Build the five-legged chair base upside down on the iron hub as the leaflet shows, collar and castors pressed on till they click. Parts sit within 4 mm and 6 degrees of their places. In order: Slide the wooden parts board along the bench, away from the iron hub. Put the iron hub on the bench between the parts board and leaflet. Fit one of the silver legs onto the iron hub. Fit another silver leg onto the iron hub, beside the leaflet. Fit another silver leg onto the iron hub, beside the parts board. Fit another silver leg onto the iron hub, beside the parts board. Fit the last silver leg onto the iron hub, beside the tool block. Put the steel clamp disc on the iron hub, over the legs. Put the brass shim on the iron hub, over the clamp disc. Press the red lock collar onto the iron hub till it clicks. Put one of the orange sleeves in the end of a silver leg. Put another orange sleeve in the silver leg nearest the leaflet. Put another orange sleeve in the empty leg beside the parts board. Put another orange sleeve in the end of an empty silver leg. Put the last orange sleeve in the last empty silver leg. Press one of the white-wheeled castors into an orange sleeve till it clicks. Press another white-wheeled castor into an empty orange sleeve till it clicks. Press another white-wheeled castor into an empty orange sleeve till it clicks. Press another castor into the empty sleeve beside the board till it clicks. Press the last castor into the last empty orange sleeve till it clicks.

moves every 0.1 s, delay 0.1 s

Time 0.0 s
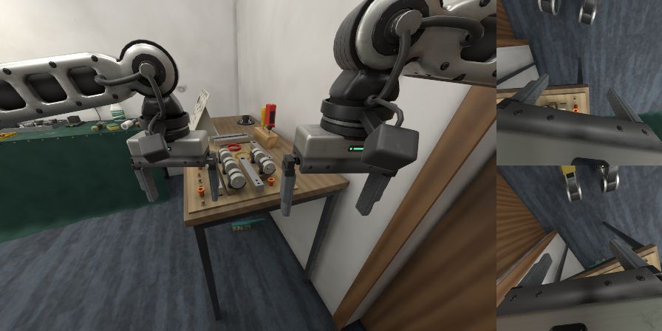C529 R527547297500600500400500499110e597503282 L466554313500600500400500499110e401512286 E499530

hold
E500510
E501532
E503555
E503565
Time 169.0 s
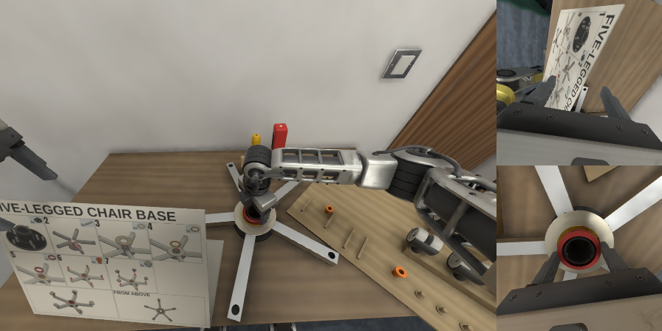C546 R503619314500600501556501417076e573557299 L408559287500600500488500599084e368529233 E500546

R500510500
R500513500
R500515500
R499515500
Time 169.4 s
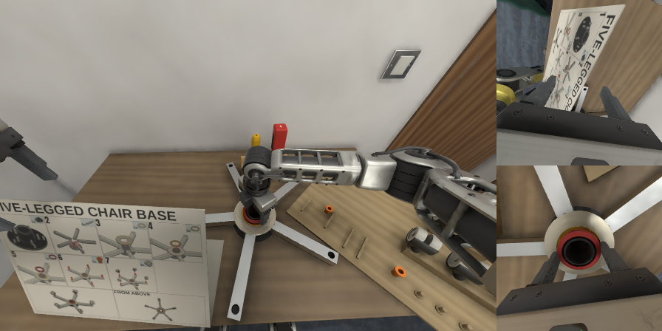C545 R503619315500600501556500417076e573557300 L408559287500600500488500599084e367529233 E500546

R499515500500500500500
hold
hold
R499509500
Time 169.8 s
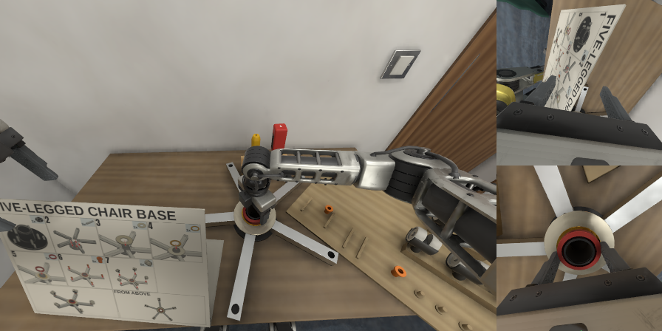C545 R503619315501600501556500417076e572557300 L408559287500600500488500599084e367529233 E500546

R499505500
R499502500
R499499500
R499498500
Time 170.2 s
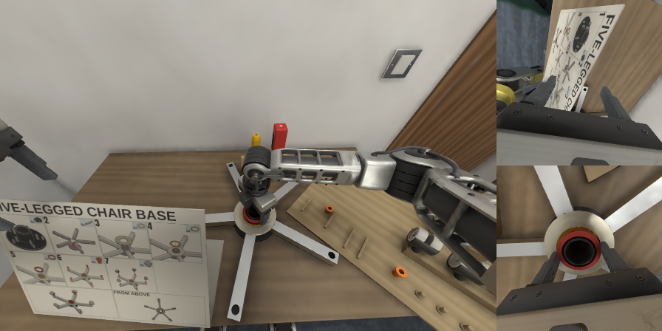C546 R503619314501600501556500417076e573557299 L408559287500600500488500599084e368529233 E500546

R499497500
hold
hold
R500500500500500500500
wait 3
R500500500500500500514
hold
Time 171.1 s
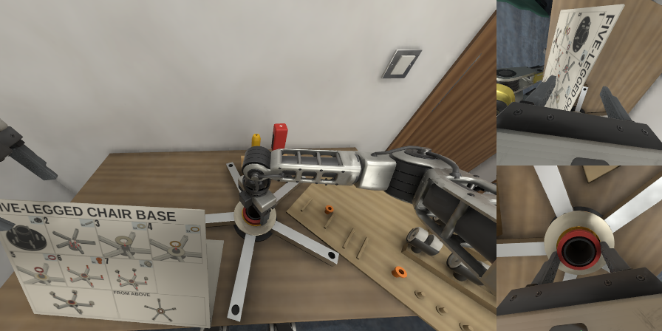C546 R503619314501600501556500417076e573557299 L408559287500600500488500599084e368529233 E500546

hold
hold
R501495500
R502483500499500501500
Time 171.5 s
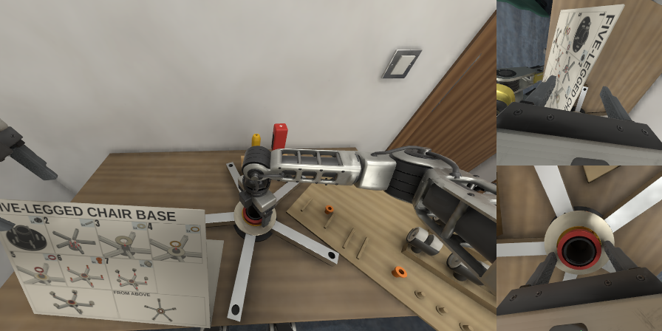C546 R503619314501600501556500417090e573556299 L408559287500600500488500599084e368529233 E500546

R511475501499500502500
R531479502
R548489504
R555499505
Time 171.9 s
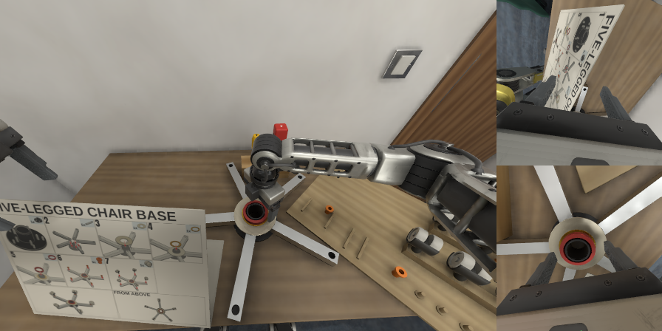C546 R512610315499600500556501417090e585552296 L408559287500600500488500599084e368529233 E500546

R557505505
R558509504
R557510505
R557510505
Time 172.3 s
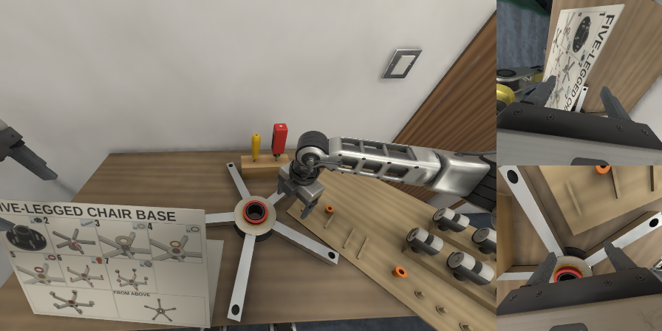C546 R537612317499600500556501417090e604549284 L408559287500600500488500599084e368529233 E500546

R555509505
R550508505
R541506504e517491480
R528505502e511492487
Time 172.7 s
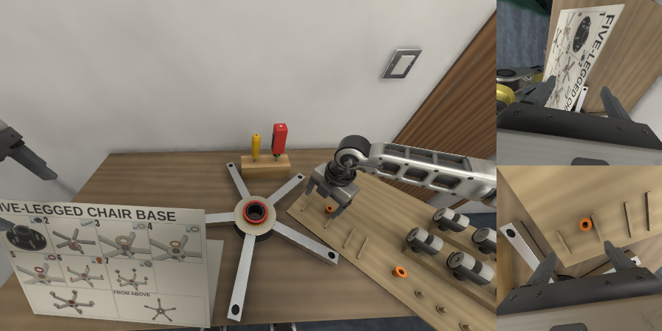C546 R559616319499600500556500417090e614546273 L408559287500600500488500599084e368529233 E500546

R517503502
R507501501
hold
hold
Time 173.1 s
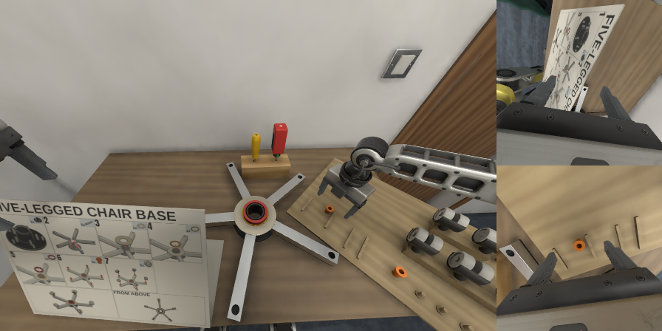C546 R565617320499600500556500417090e616545271 L408559287500600500488500599084e368528233 E500546

hold
hold
R499509500500500499460
R498517500500500499460
R499518499500500499464
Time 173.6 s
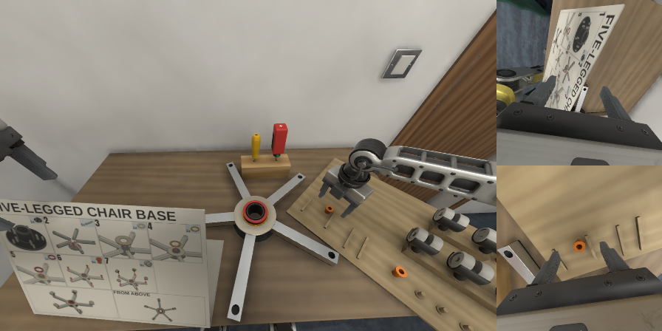C546 R565621320500600500556500417049e615546271 L408559287500600500488500599084e368529233 E500546

R500514500
R500508500
hold
hold
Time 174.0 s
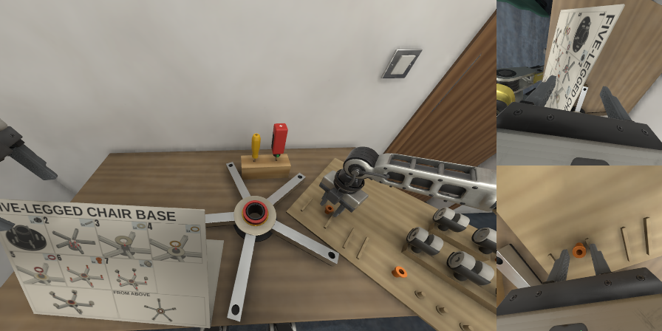C546 R565624320501600500556500417039e614548272 L408559287500600500488500599084e368528233 E500546

hold
R500499500500500500461
hold
R500500500
hold
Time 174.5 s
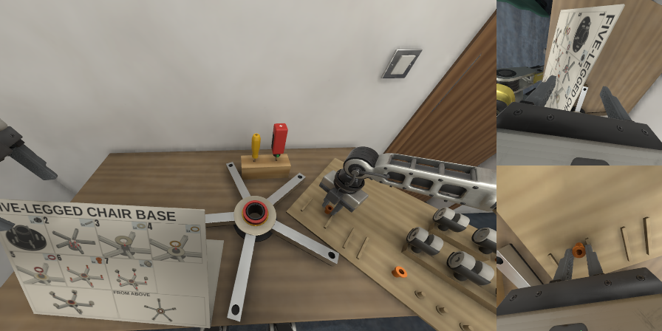C546 R565624320501600500556500417024e614548272 L408559287500600500488500599084e368528233 E500546

R500493500500500501500
R499481501
R494473511499505502500
R484472528497513504500
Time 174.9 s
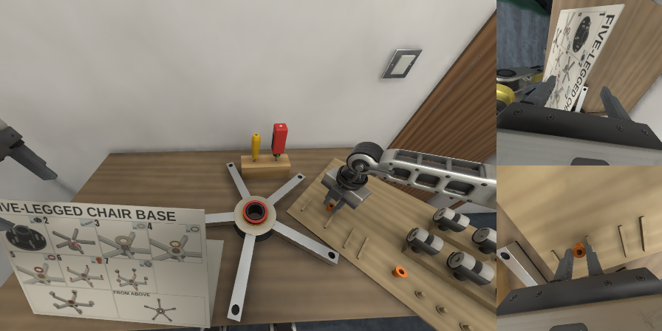C546 R564617322499600500554501416024e614546272 L408559287500600500488500599084e368529233 E500546

R477478543496519506500
R473487550497522508500
R472496551498522508500
R473501549499521508500
